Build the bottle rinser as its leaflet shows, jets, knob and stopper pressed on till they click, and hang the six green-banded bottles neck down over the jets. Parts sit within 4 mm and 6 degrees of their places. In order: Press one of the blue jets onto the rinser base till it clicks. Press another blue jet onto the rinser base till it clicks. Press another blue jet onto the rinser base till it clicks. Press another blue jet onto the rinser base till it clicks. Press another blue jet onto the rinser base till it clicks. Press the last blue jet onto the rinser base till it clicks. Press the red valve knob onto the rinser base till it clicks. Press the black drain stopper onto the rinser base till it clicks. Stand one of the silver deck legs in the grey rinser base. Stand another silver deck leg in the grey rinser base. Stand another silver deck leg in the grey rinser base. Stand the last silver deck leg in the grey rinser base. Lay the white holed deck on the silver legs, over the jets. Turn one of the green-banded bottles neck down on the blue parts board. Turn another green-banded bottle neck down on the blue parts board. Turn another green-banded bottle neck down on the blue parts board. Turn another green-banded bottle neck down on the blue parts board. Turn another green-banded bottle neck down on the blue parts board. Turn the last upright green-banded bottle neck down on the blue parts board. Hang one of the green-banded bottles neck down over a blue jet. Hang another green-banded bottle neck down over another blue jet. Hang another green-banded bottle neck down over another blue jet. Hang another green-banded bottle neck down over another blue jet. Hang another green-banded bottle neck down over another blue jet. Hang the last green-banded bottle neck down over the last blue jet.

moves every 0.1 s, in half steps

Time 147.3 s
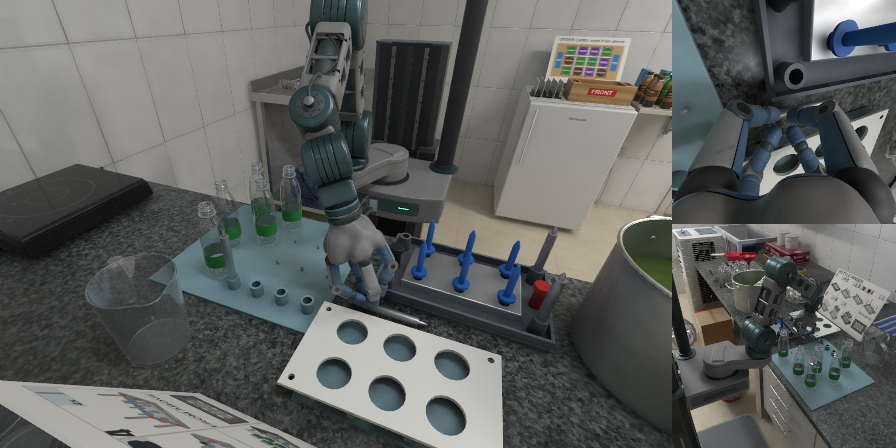C534 R516611362529594484524476406020t500479657i519500657m500518657r482500657e501505428

R534488480508496517500t500494500i508500501m500509501r491500501
R540488479511494523500t500494501i508500501m500509501r492500501
R543490477513494527500t500496500
R545494476514494529500t500498500m500503500r497500500
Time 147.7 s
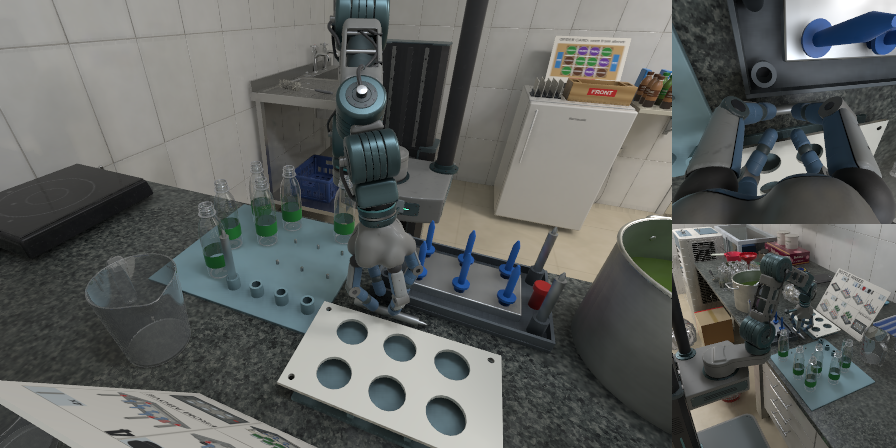C534 R524608358514599493531489406036t500473657i527500658m500527658r473500658e510505424

R548500478513494527500
R546502480511494523500
R536508485508496515500
R523516491503498508500
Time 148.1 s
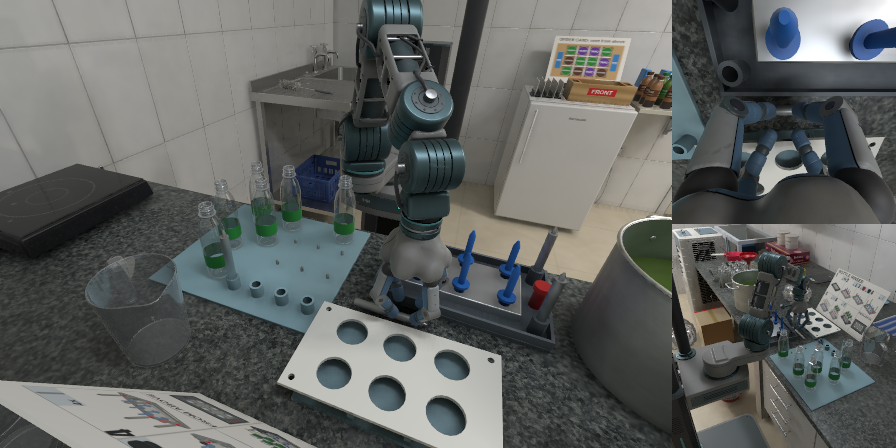C534 R532609354501600500535500406036t500472657i528500658m500528657r472500658e521507416

R510516497
R504508500
hold
R500500500
hold
R498500498
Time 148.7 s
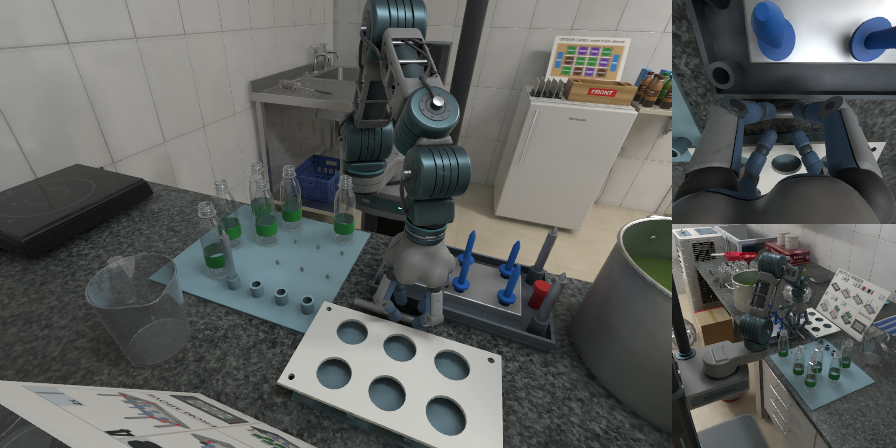C534 R533611354500600500535500406036t500472657i528500658m500528657r472500658e523508415

R497500494
R497500490
R497500490
R495500491
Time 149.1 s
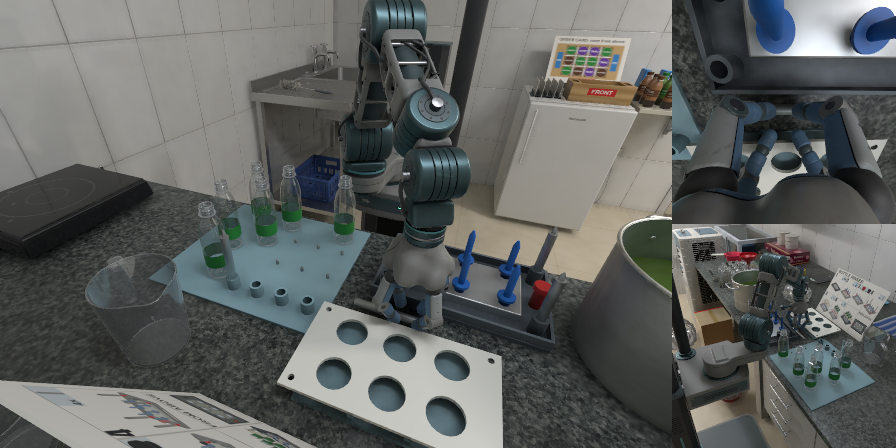C534 R532611352500600500535500406036t500472657i528500658m500527657r472500658e523508414

R495500491
R495500491
R495500491
R495500491
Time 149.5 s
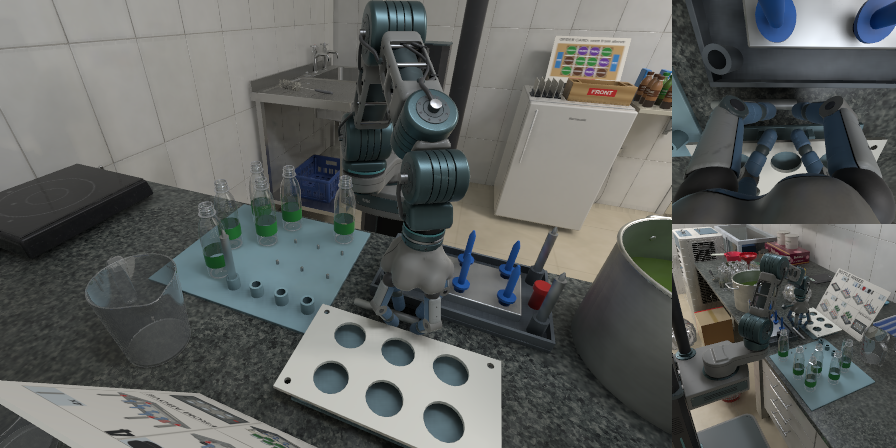C534 R531611351500600500535500406036t500472657i528500658m500527657r472500658e523509412

R495500491
R497500490
hold
hold
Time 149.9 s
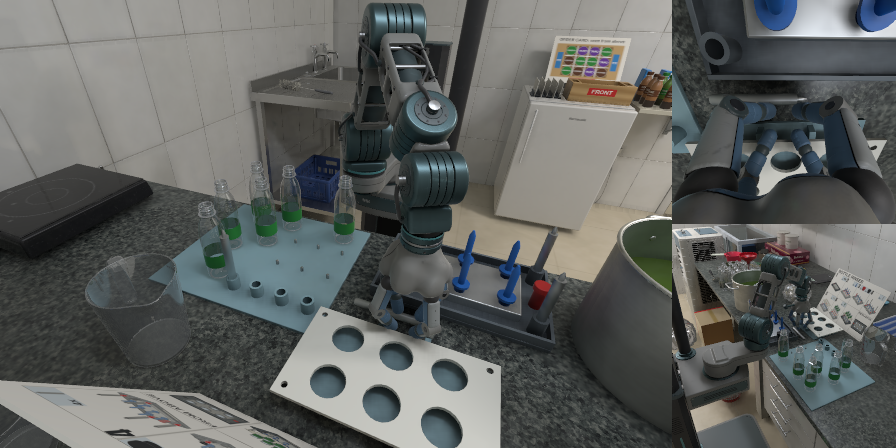C534 R531611349500600500535500407036t500472657i528500658m500527657r472500658e522510411

Rm500501501
hold
hold
R499498510
R501498522m500502500
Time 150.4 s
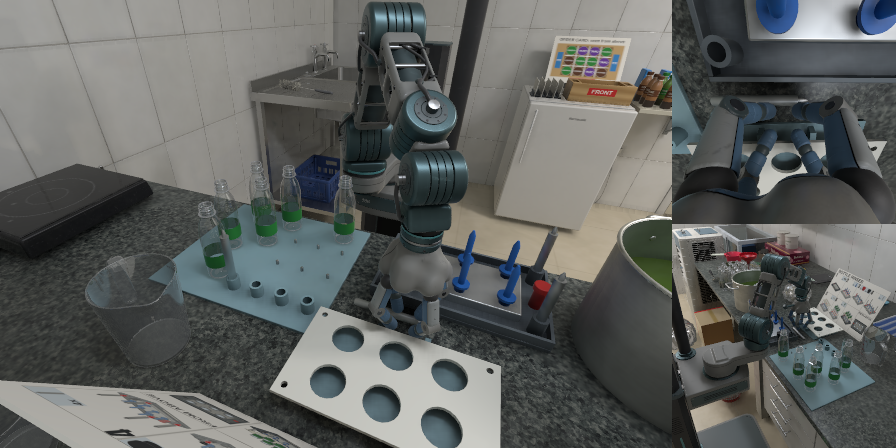C534 R531611350500600500535500406036t500472657i528500658m500527658r472500658e522510412

R493498529m500501500
R481498528
R473498526m500499500
R474498521
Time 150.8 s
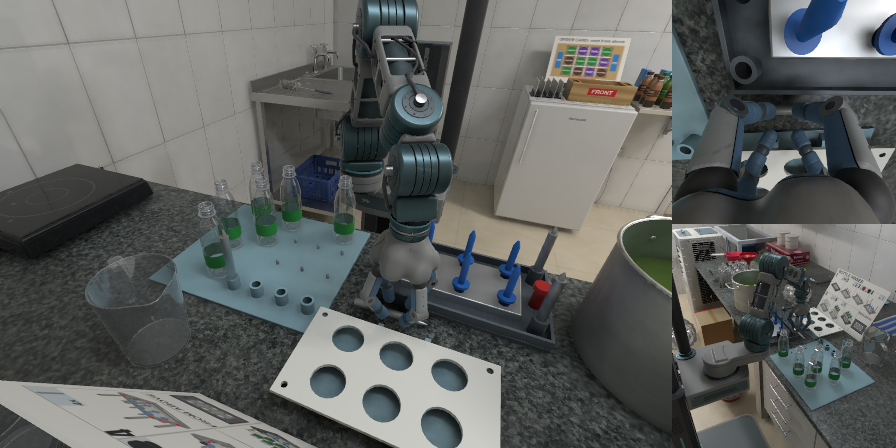C534 R527611356500600500535499406037t500472657i528500658m500528658r472500658e520507416

R486500514
hold
hold
hold
R500502500500500502500
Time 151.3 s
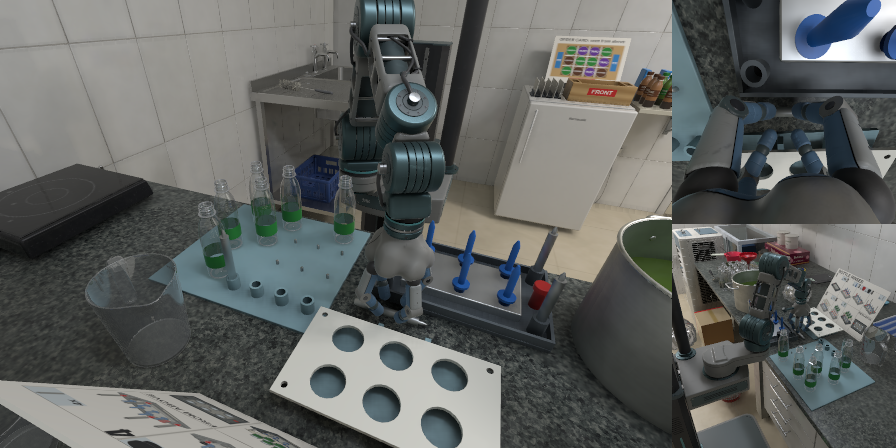C534 R526611357500600500535500406036t500472657i528500658m500527658r472500658e519507418

R500508500
R500512500
R498512500
R498510498
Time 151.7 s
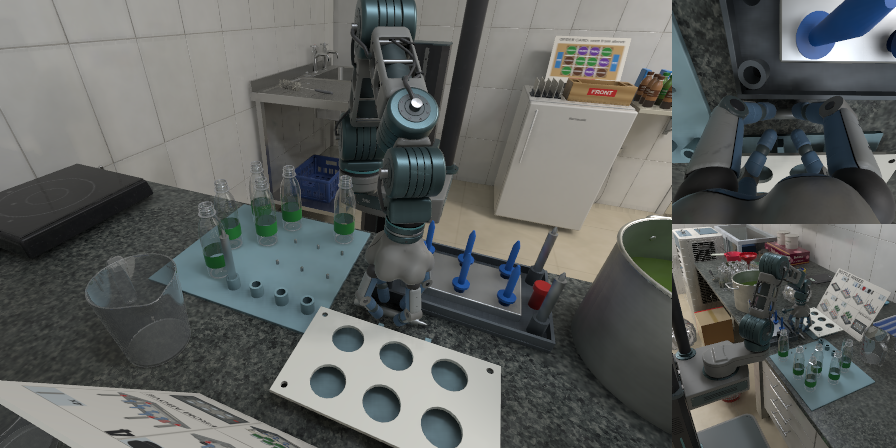C534 R526613357499600500535500407036t500472657i528500658m500527658r472500658e519507417

R500508498
R500508498
R498506496
R497504494
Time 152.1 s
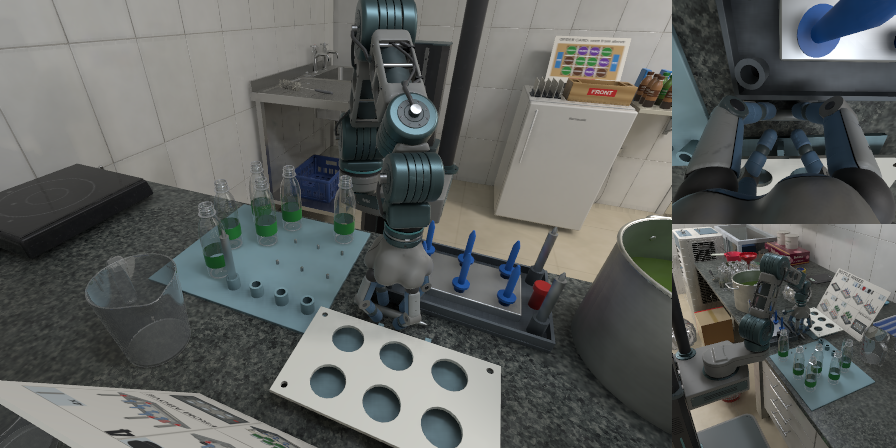C534 R525614356499600500535500407036t500472657i528500658m500527658r472500658e519508415

R497504494
R497504494
R497502492
R500502502
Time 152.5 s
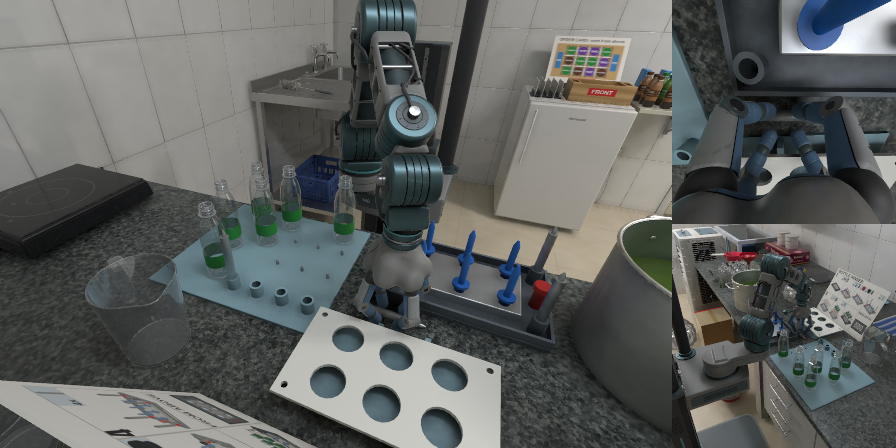C534 R525615355500600500535500407036t500472657i527500658m500527658r472500658e519508414

hold
hold
hold
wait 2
R500502500
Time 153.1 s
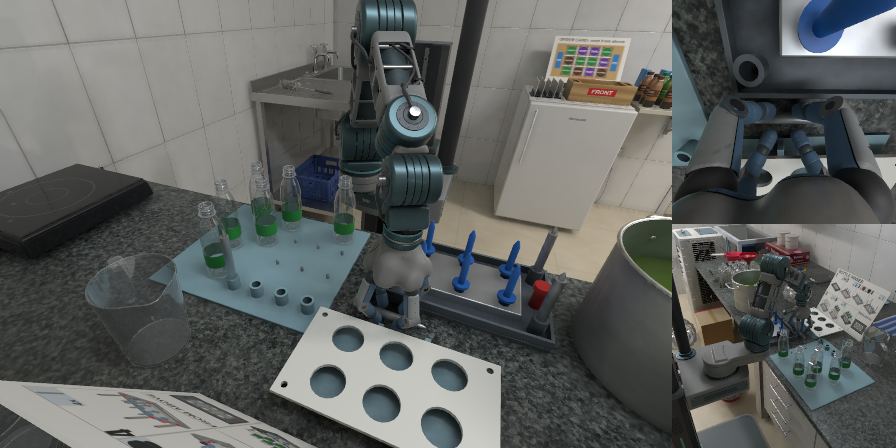C534 R525615356499600500535500406036t500472657i528500658m500527658r472500658e519508415

R500504500
R500506500
R500508500
R500508500
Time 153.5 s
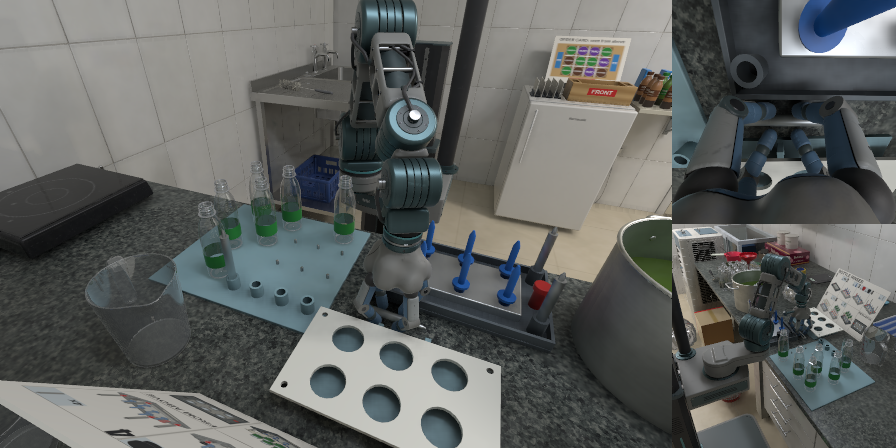C534 R525616356499600500535500406036t500472657i528500658m500527658r472500658e519508414

R500508500
R500500500
hold
hold
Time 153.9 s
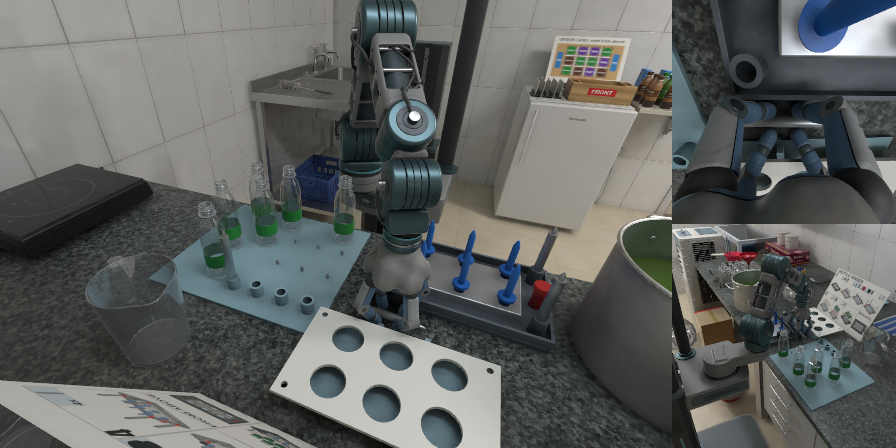C534 R525616356500600500535500406036t500472657i528500658m500527658r472500658e519509414

hold
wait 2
Rt500502500i498500500m500499500r502500500
R500502502t500503499i494500498m500494498r506500498
R500504502t500506498i489500496m500489496r511500496
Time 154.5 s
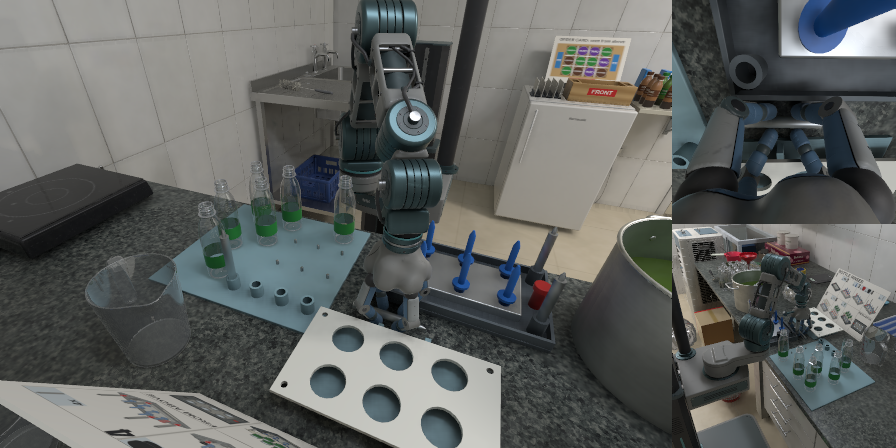C534 R525617356500600500535500406032t500474657i525500657m500525657r475500657e519509414

R500504500t500501500i499500500m500499500r500500501
Rt500499501i503500501m500503501r497500501
R500502500t500498502i505500502m500505502r495500502
Rt500498501m500505501r496500501
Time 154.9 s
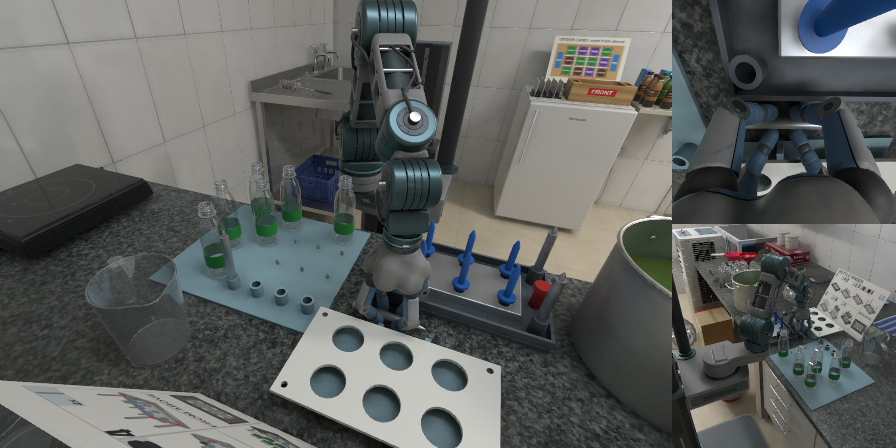C534 R525617356499600500535500406030t500476657i524500657m500524657r475500657e520509414

Rt500497501i504500501m500504501r496500501
R500500500i504500501
Rt500497501m500503501r498500501
Rm500501501
Rr501500500
Ri501500501m500499500
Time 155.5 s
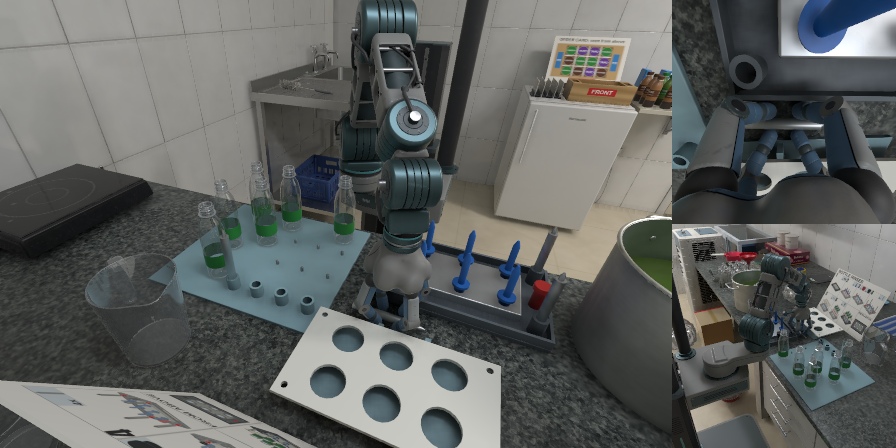C534 R525616356499600500535500406035t500473658i528500658m500527658r473500658e520509414

R500502500t500509500i492500500m500491500r509500500
Rt500503499i496500499m500496499r504500499
R498504500t500507497i490500496m500491496r509500496
Rt500509495i486500493m500487493r513500493
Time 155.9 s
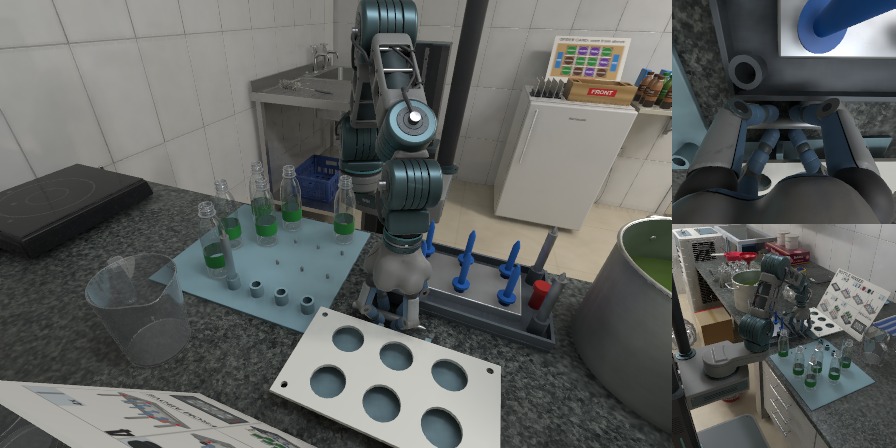C534 R525617356500600500535500407025t500478657i522500657m500522657r479500657e520509414

Rm500487494r513500494
R500502500i489500495
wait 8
R500498500
R500496500
R500492500
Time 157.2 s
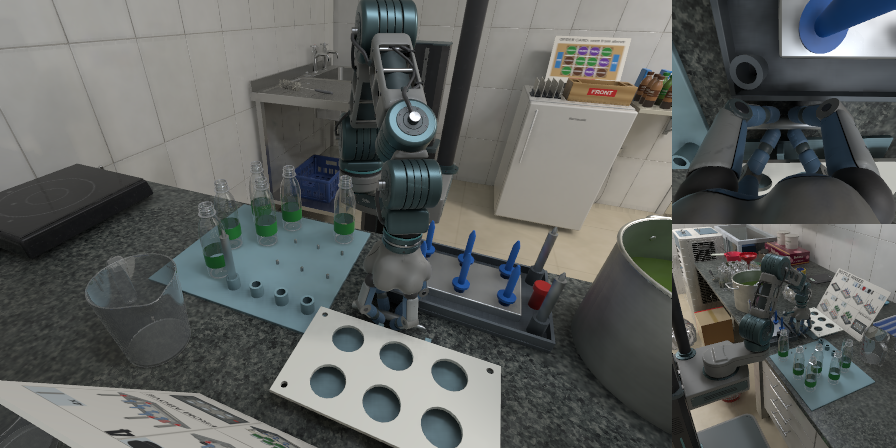C534 R525616356499600500535500406023t500479656i521500656m500520656r480500656e519509414

R500488500
R500486498
R500484498
R500482500
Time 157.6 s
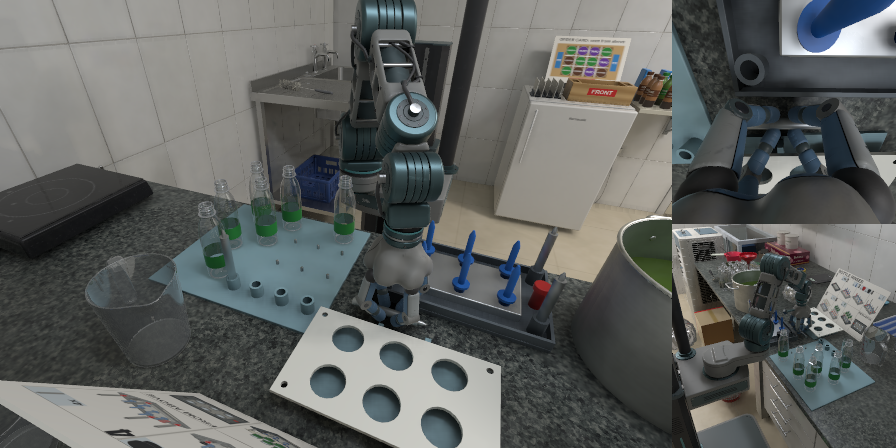C534 R525613356499600500535500406023t500479656i521500656m500520656r480500656e519508415

R500484502
R500490500
hold
hold
hold
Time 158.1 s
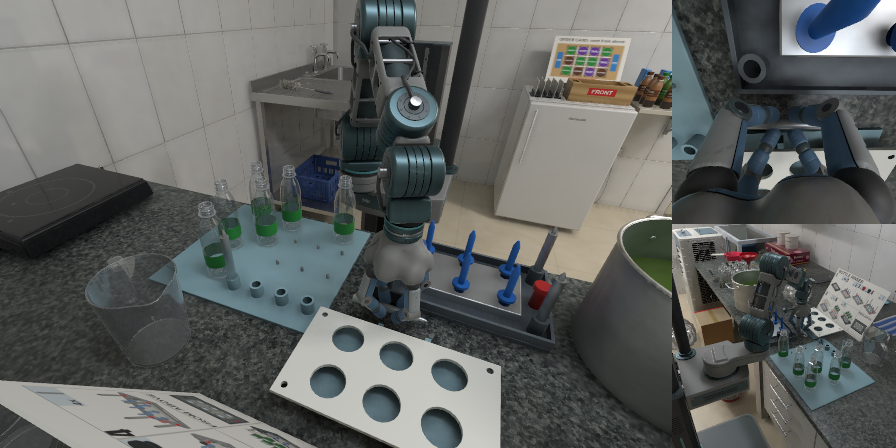C534 R525612356499600500535500406023t500479656i521500656m500520656r480500656e519507416

R500484500
R498466498
R493440493490502501500
R486422488478502503500
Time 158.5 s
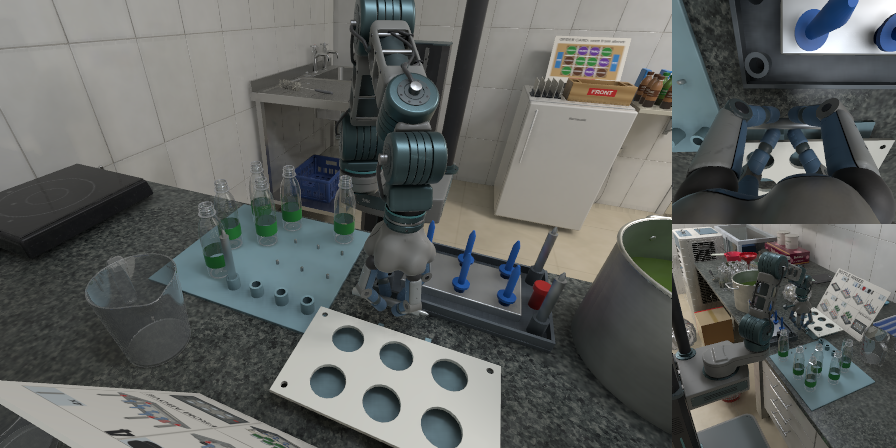C534 R525605355499600497535498406023t500479656i521500656m500520656r480500656e519505420

R480408484459504507500
R477404481443504509500
R477406481435504512500i489499496r512499495
R477414481433508512500i489499496r512499495
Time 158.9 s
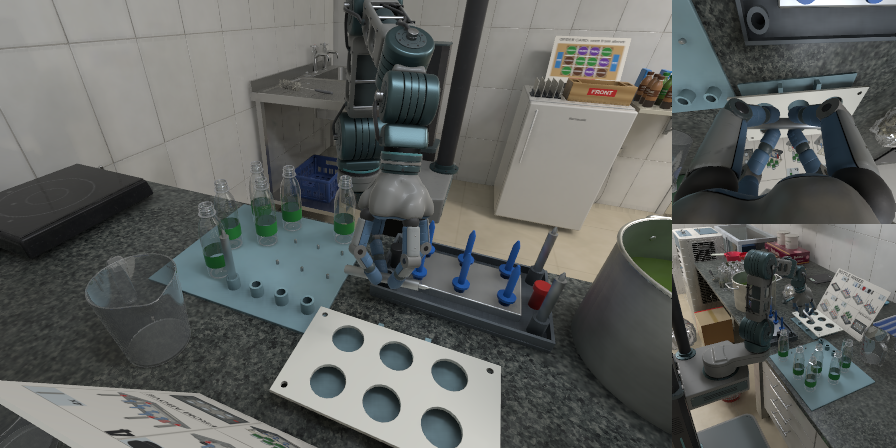C534 R520585350493592461534465412022t500479656i521500656m500520656r480500656e516499442

R482430484440522501500i489499496r511499495
R486444488446534487500i489499495r511499495
R488452487449540476500i489499495r512499495
R488456487450540470500i489499495r512499495
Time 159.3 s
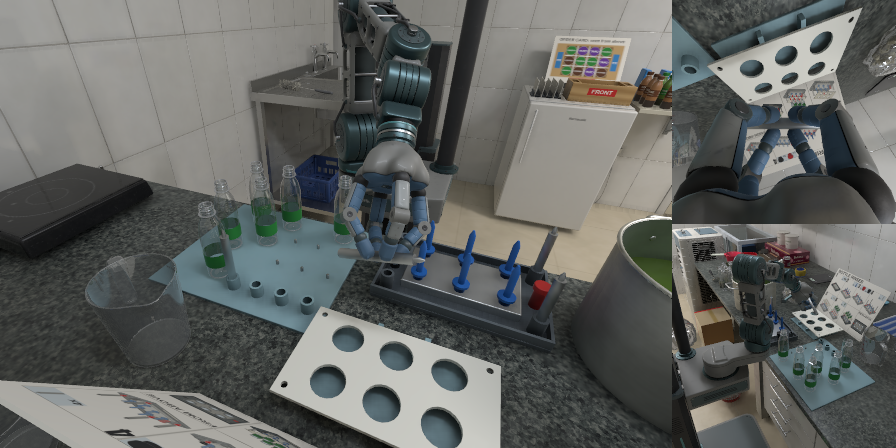C534 R516572346485570430513431429022t500479656i521500657m500520656r480500656e513499457

R491456489451536466500i489499495m499490496r512499495
R489456489451534464500i489498495m499490496r512498495
R489456489451532462500i489498495m499490496r512498495e497502508
R488456487451528462500i489498494m499489495r512498494e484496488
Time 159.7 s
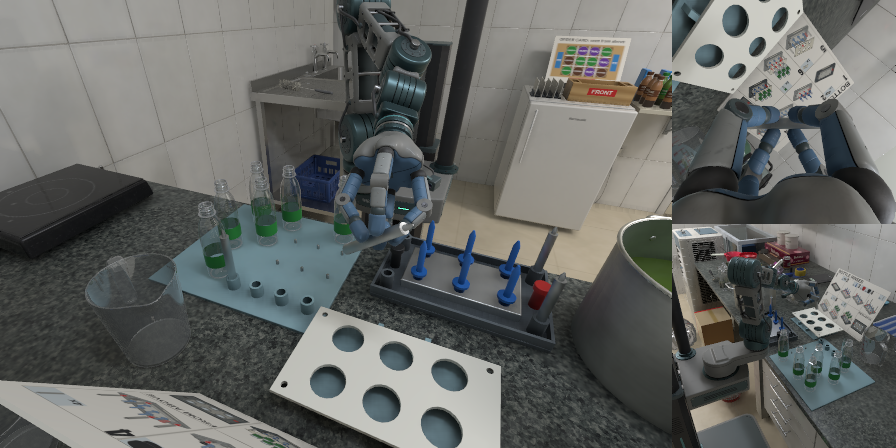C534 R514562343480546413477412459022t500479656i521500657m500520656r480500657e513500461

R484452486449524460500i489498494m499489495r512498494e478492470
R484450486448520458500i489498494m499489495r512498494e489492461
R488450485451514460500t500507498i489498495m499490495r512498494e503494461
R490450485455510465500i489498495m499490495r512498494e511496462
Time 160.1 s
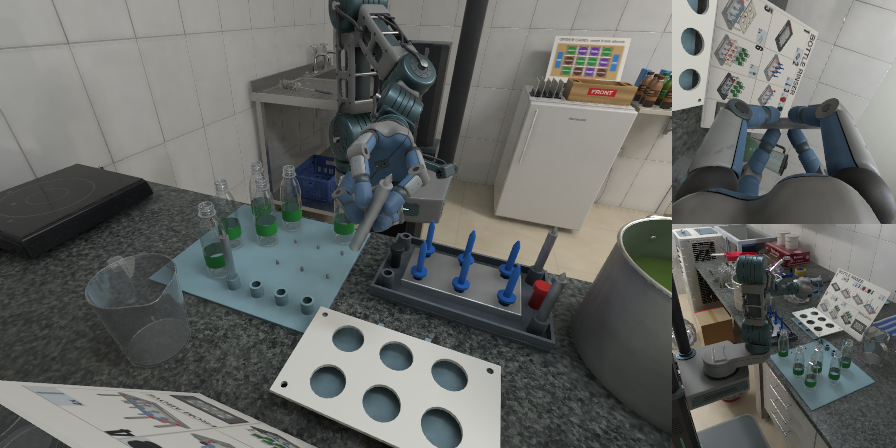C534 R511551340477519405447415496022t500479656i521500656m500520656r480500657e510499455

R488454485464508470500i489498495m499490495r512498494e512498468
R488460487471504475500i489498495m499490496r512498494e511500474
R491468489478502483500i489498495m499490496r512498494e508500483
R491478493487502490500t500507497i489498495m499490496r512498494e504502487
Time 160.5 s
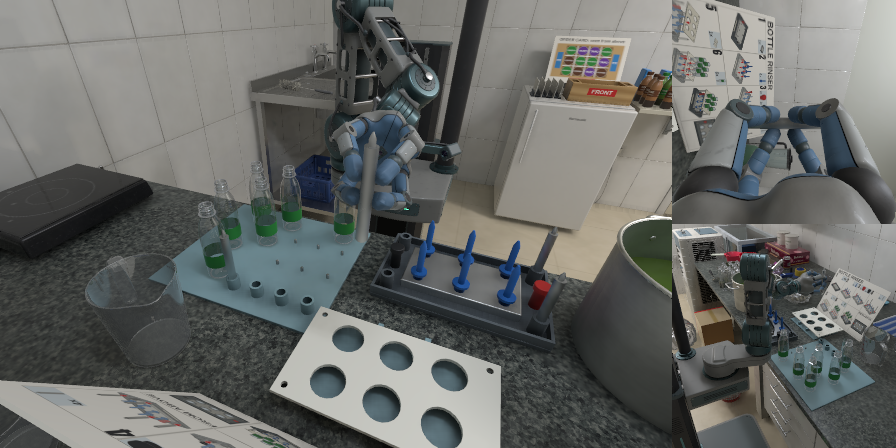C534 R509542338475502403433428515022t500479657i521500656m500520657r480500657e512499450

R494486497i489498495m499490495r512498494e501502494
R498494498i489498495m499490495r512498494e500502496
R500498498498500500500i489498495m499490495r512498494e500502496
R500500500i489498495m499490496r512498494
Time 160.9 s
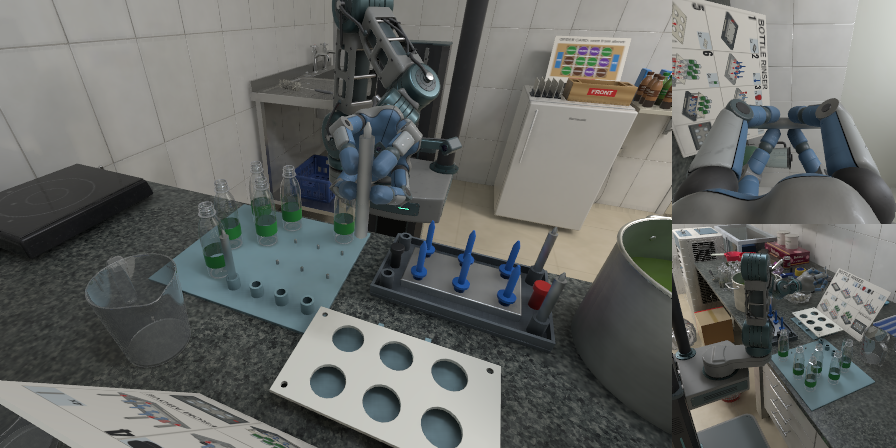C534 R508540337475500403432429518022t500479657i521500656m500520656r480500657e512499449

Ri489498495m499490496r512498494
Ri489498495m499490496r512498494
Ri489498495m499490495r512498494
Ri489498495m499490495r512498494 B497500500
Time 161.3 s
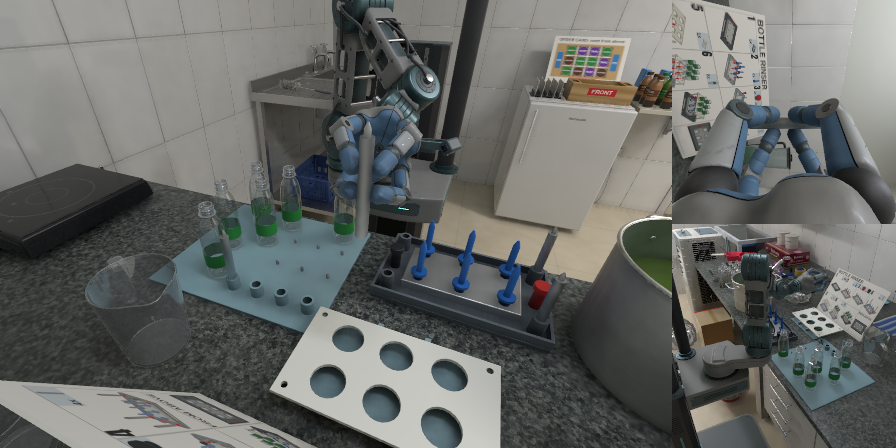C534 R508540337475500403432429518022t500479657i521500656m500520657r480500657e512499449

Ri489498495m499490495r512498494 B490500500
Ri489498495m499490496r512498494 B479500501
Ri489498495m499490496r512498494 B467500502
Ri489498495m499490496r512498494 B458500502
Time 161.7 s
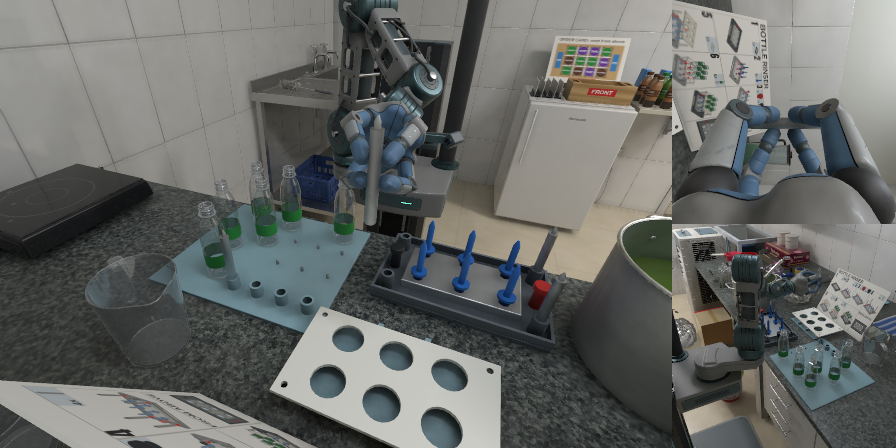C534 R512540347475500403432429518022t500479657i521500656m500520657r480500657e515499457

Ri489498495m499490495r512498493 B450500502
Ri489498495m499490495r512498493 B443500503
Ri489498496m499490496r512498494 B438500503
Ri489498495m499490495r512498494 B435500503
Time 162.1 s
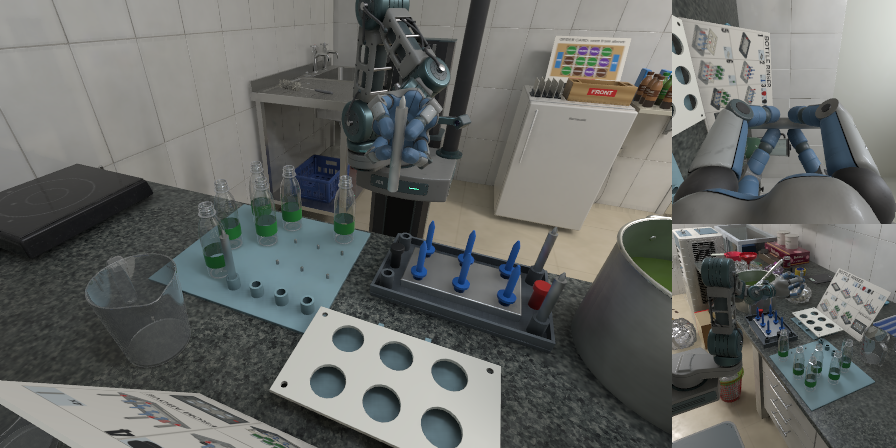C534 R523540371475500403431429518022t500479657i521500656m500520657r480500656e525499479

Ri489498495m499490495r512498494 B435500502
Ri489498495m499490496r512498495 B436500502
Ri489498495m499490496r512498495 B440500502
Ri489498495m499490496r512498495 B445500502
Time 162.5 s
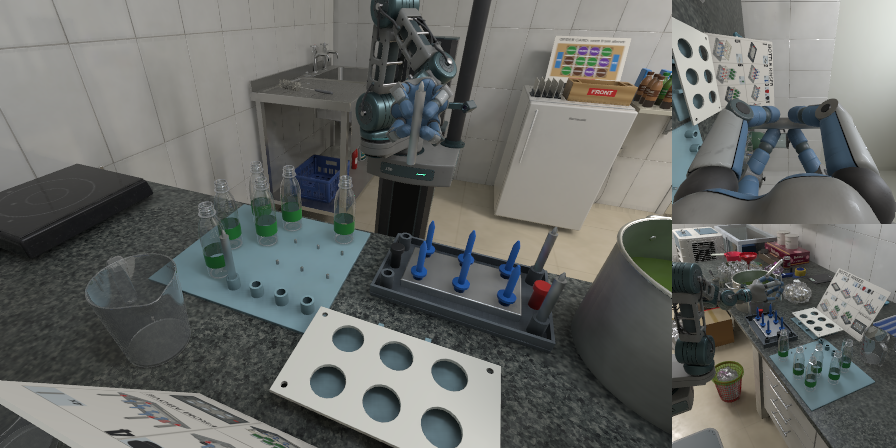C534 R535540396476499403431429517022t500479657i521500656m500520657r480500656e536499505

Ri489498495m499490495r512498494 B453500502
Ri489498495m499490495r512498494 B461500501
Ri489498495m499490495r512498494 B471500501
Rt500507496i489498494m499490495r512498494 B483500500
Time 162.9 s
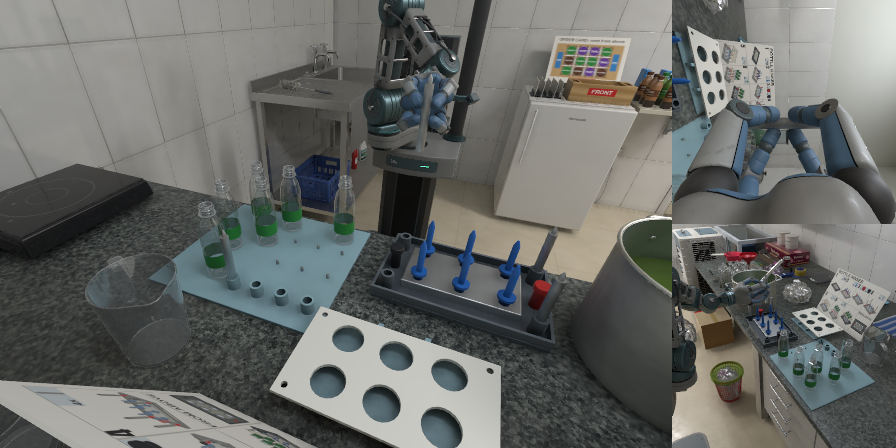C534 R541540410476499403431429517022t500479657i521500656m500520657r480500656e543499521

Ri489498495m499490496r512498494 B494500500
Ri489498495m499490496r512498494
Rt500507497i490498495m499490496r512498494
Ri490498495m499490495r512498494
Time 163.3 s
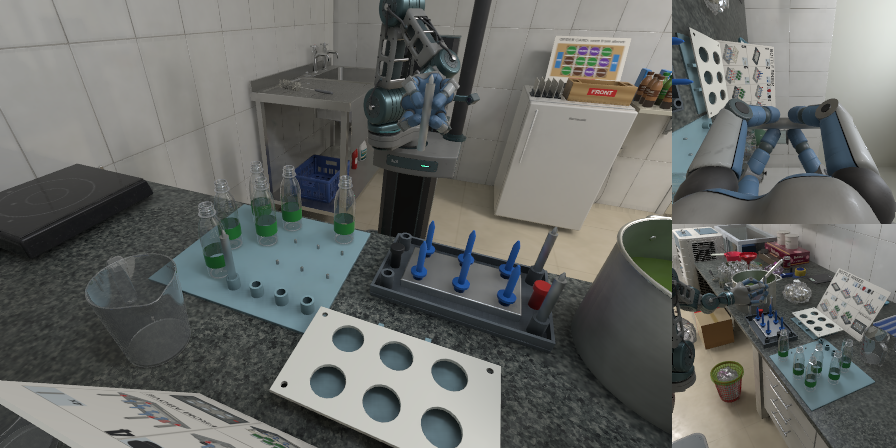C534 R542540411476500403431429517022t500479656i521500656m500520657r480500656e544499522

Ri489498495m499490495r512498494
Ri489498495m499490495r512498494
Ri489498495m499490495r512498494
Ri489497495m499490496r512498494
Ri489497495m499490496r512497494
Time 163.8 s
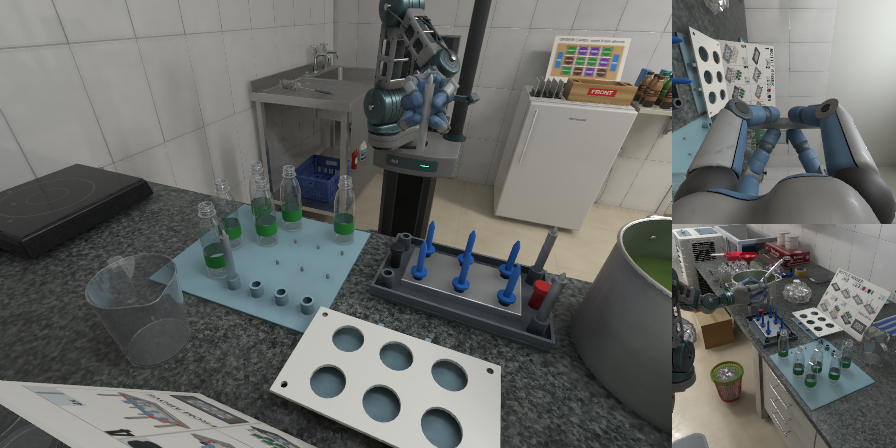C534 R541540411476500403431429517022t500479656i521500656m500520657r480500656e544499522

Ri489497495m499490496r512497494
Ri489497495m499490495r512497494
R500502500i489497495m499490495r512497494
R500510500i489497495m499490495r512497494e500512500
R500522500i489497495m499490495r512497494e498524502
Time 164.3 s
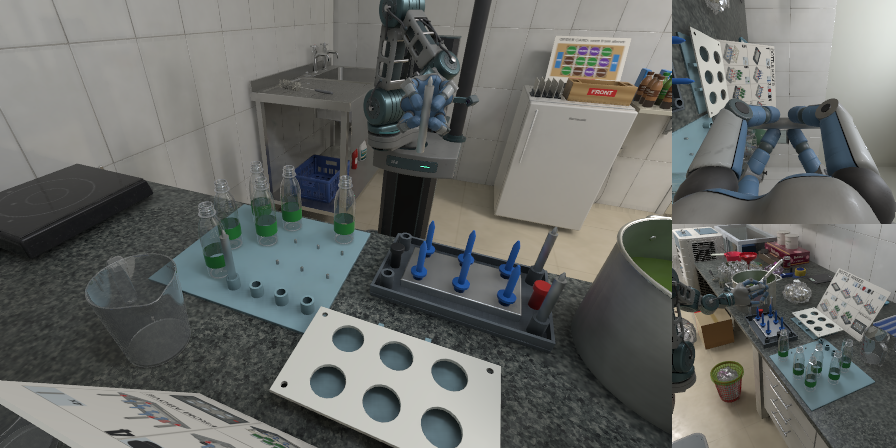C534 R541542411476500403431429517022t500479656i521500656m500520657r480500656e544500522

R500534500i489497495m499490496r512497494e498536502
R500544500i489497495m499490496r512497494e502542498
R500552500i489497495m499490496r512497494e505546493
R500554500i489497495m499490495r512497494e507546491
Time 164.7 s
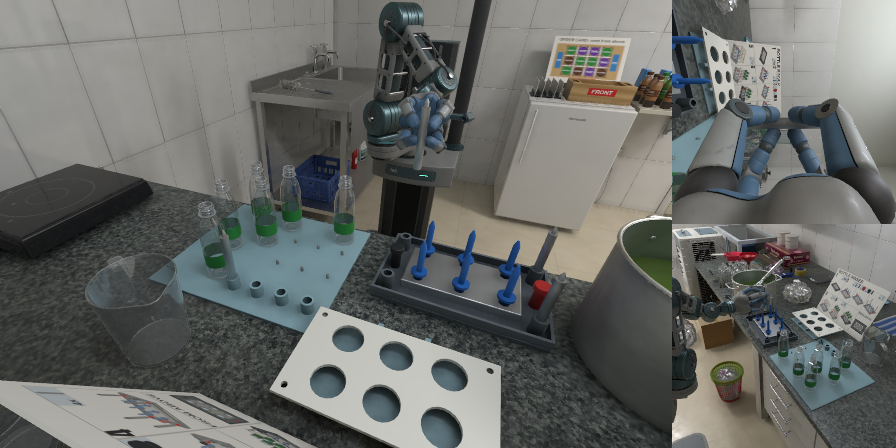C534 R541551410476500403431429517022t500479656i521500656m500520657r480500656e544508522

R500548500i489497495m499490495r512497494e503544496
R500544500i489497495m499490495r512497494e500542500
R500542500i489497495m499490495r512497494e500542500
R500540500i489497495m499490496r512497494e498542502
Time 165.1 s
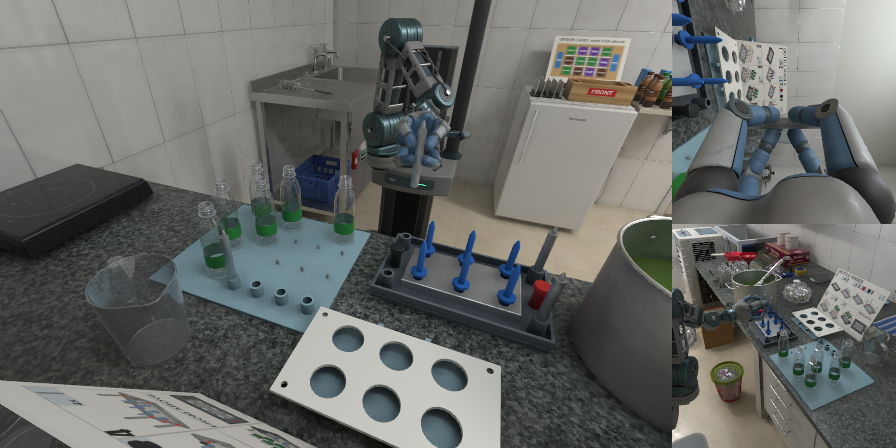C534 R541561410476500403431429517022t500479656i521500656m500520657r480500656e545517521

R500542500i489497495m499490496r512497494e498542502
R500544502i489497495m499490496r512497494e500544500
R500544500i489497495m499490495r512497494e500544500
R500542500i489497495m499490495r512497494e500544500
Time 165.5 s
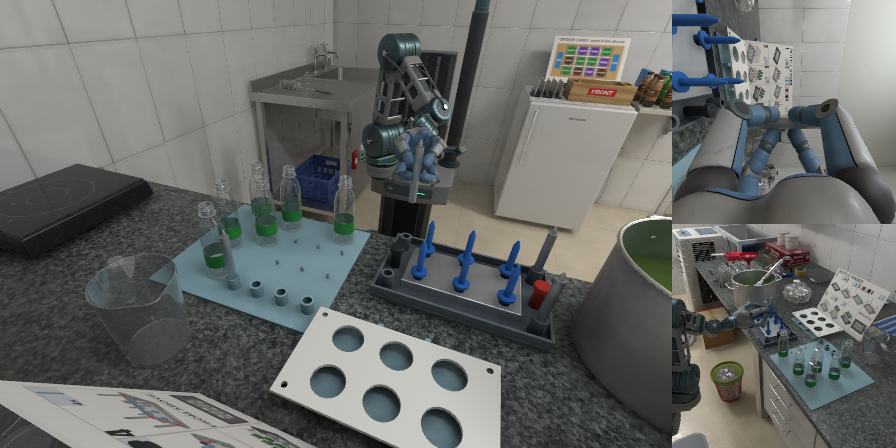C534 R541570410476500403431429517022t500479656i521500656m500520657r480500656e545526521

R500542500i489497495m499490495r512497494e500542500
R500542500i489497495m499490495r512497494e500542500
R500542500i489497495m499490496r512497494e500542500
R500540500i489497495m499490496r512497494e498542502
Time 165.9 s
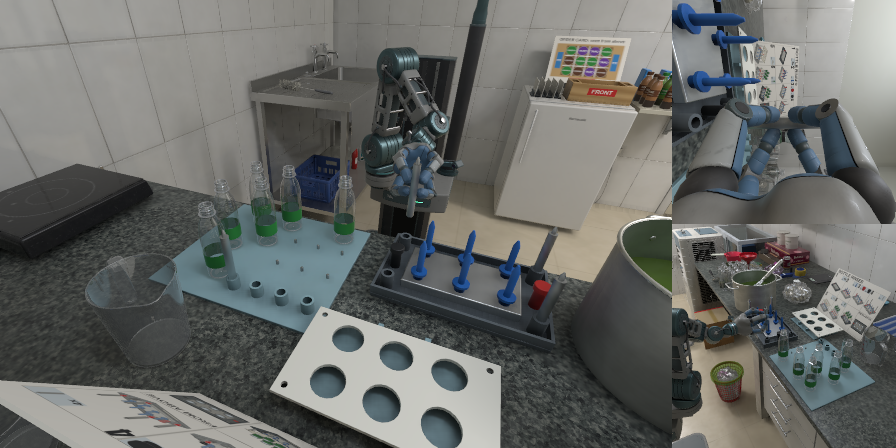C534 R541579410476500403431429517022t500479656i521500656m500520657r480500656e545535521

R500540500i489497495m499491496r512497494e498542502
R500540500i489497495m499490495r512497494e498542502
R500538500i489497495m499490495r512497494e497542504
R500530500i489497495m499490495r512497494e491540511
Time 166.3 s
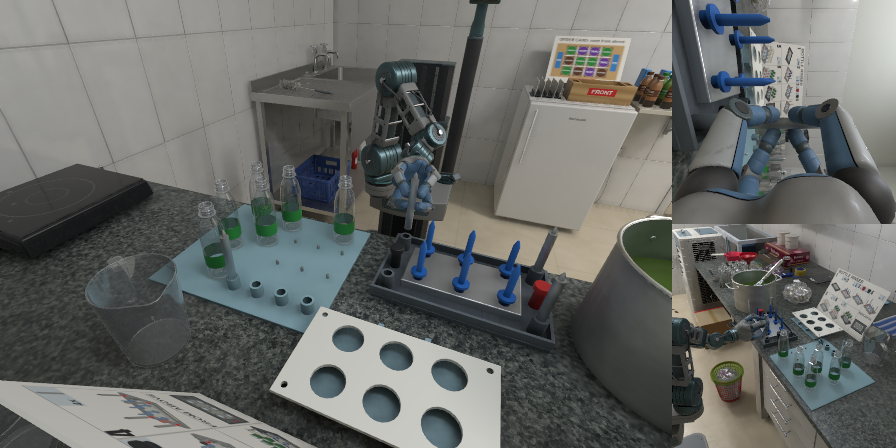C534 R541587410476500403431429517022t500479656i521500656m500520657r480500656e544544521

R500516502i489497495m499490496r512497494e493526509
Ri489497495m499491496r512497494
R500500500i489497495m499491496r512497494
Ri489497495m499490495r512497494
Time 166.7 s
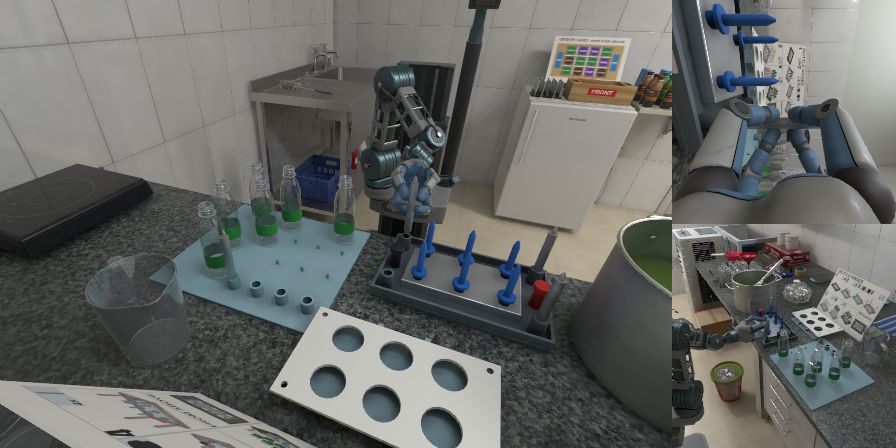C534 R541588410476500403431429517022t500479656i521500656m500520657r480500656e543547522

Ri489497495m499490495r512497494
Ri489497495m499490495r512497494
Ri489497495m499491496r512497494
R498502498i489497495m498491496r512497494
R495506495i489497495m498491496r512497494
R495508495i489497495m498491496r512497494
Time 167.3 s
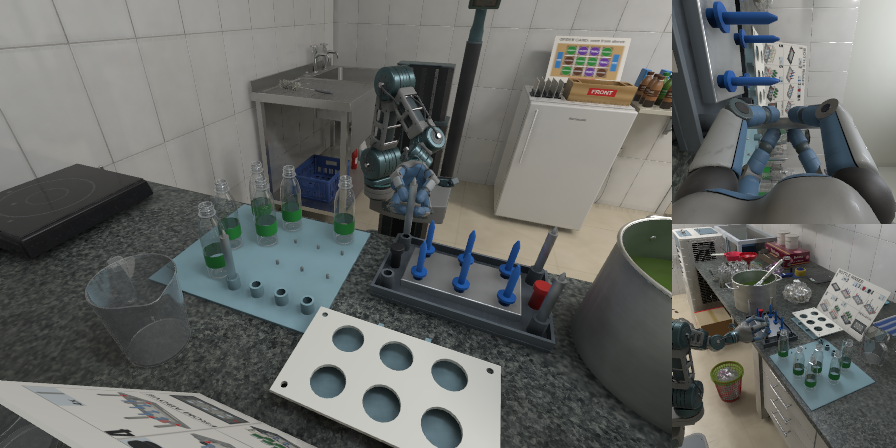C534 R541589410476500403431429517022t500479656i521500656m500520657r480500656e544547522

R500508496i489497495m498491496r512497494
R500506500i489497495m498491496r512497494
Ri489497495m498491496r512497494
Ri489497495m498491496r512497494
Ri489497495m498491496r512497494
Ri489497495m498491496r512497494
Ri489497495m498491496r512497494
Ri489497495m498491496r512497494
Ri489497495m498491496r512497494
R500502500i489496495m498491496r512497494
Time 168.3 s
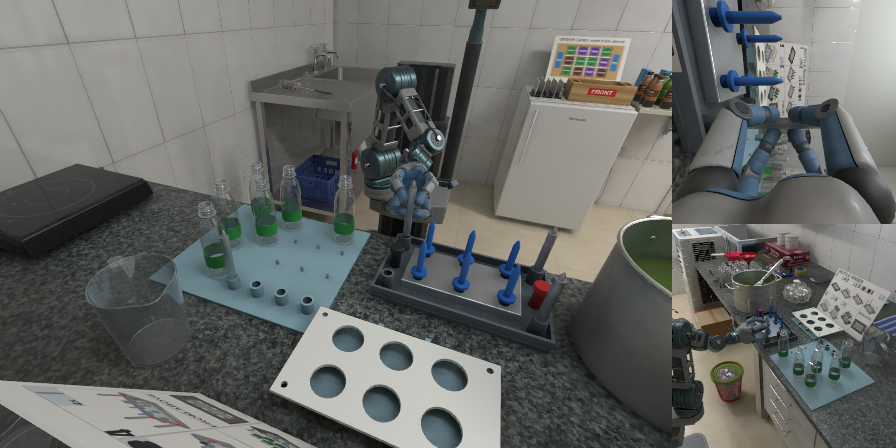C534 R541590410476500403431429517022t500479656i521500656m500520657r480500656e545548520

Ri489496495m498491496r512496494
R502504500i489496495m498491496r512496494e496506497
R500504500i489496495m498491496r512496494
R498506500i489496495m498491496r513496494
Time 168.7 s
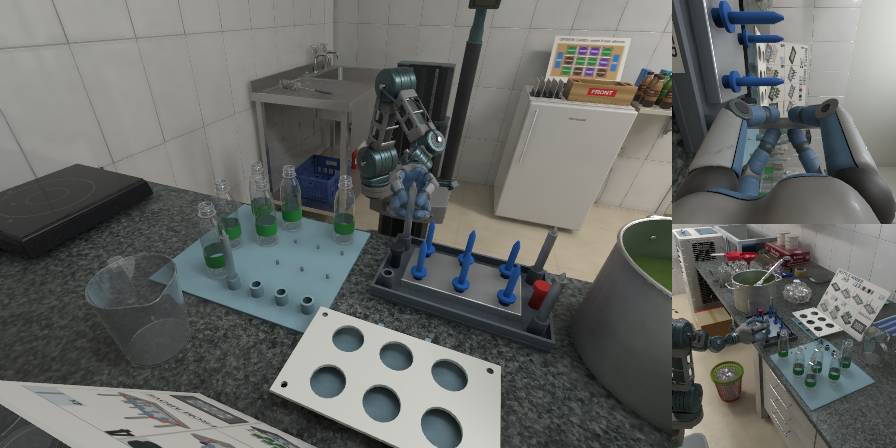C534 R541591410476500403431430517022t500479656i521500656m500520657r480500656e544548520

R502506498i489496495m498491496r513496494
R500506500i489496495m498491496r513496494
R500506502i489496495m498491496r512496495
R502508500i489496495m498491496r512496494
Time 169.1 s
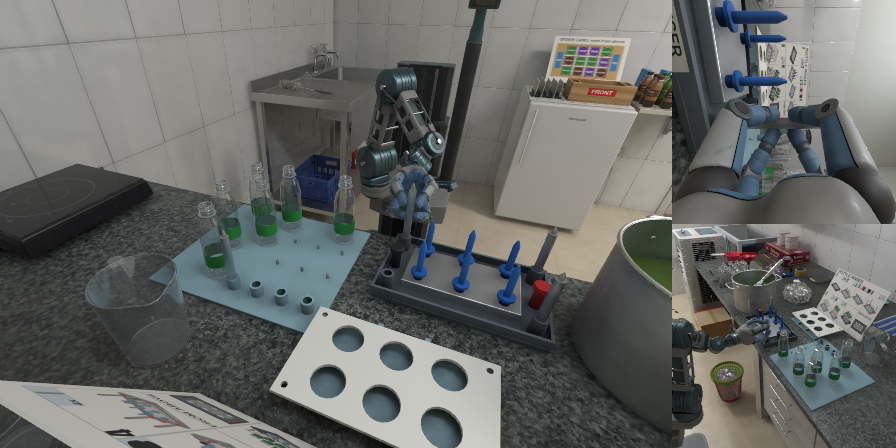C534 R541592410476500403431429517022t500479656i521500656m500520657r480500656e545549519

R500508500i489496495m498491496r513496494
R500510500i489496495m498491496r512496494
R500512500i489496495m498491496r512496494
R500512500i489496495m498491496r513496494
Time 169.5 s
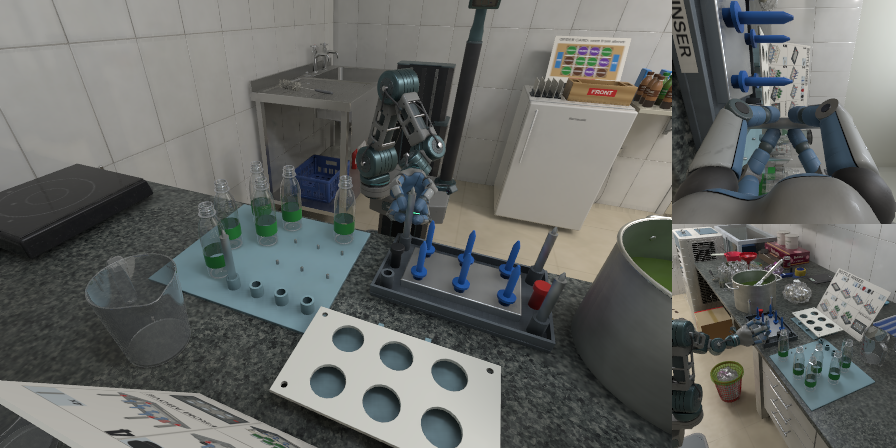C534 R541594409476500403431429517022t500479656i521500656m500520657r480500656e546549517

R500512500i489496495m498491496r513496494e503508494
R500512500i489496495m498491496r513496494e501508496
R500510500i489496495m498491496r512496494e501508496
R502510500i489496495m498491496r513496494e503510494
